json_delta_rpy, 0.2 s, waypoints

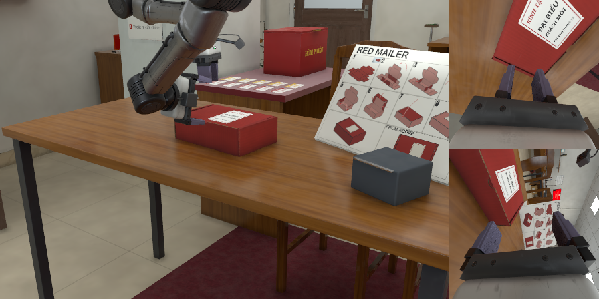R 111 -165 956, 93 26 -26, 25 7 96, 94. L 241 10 975, 2 -6 -100, -82 -57 2, 34. Base. Camera -450 -1162 1208, 51 80 -32, 84 -54 -1

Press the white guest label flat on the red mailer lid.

{"right": {"position": {"x": 0.1, "y": 0.3, "z": -0.1}, "rotation": {"roll": 0.0, "pitch": 0.0, "yaw": -0.1}}, "left": {"position": {"x": 8.0, "y": 33.1, "z": 20.8}, "rotation": {"roll": 0.1, "pitch": 0.3, "yaw": -0.1}, "grip": 0.74}}
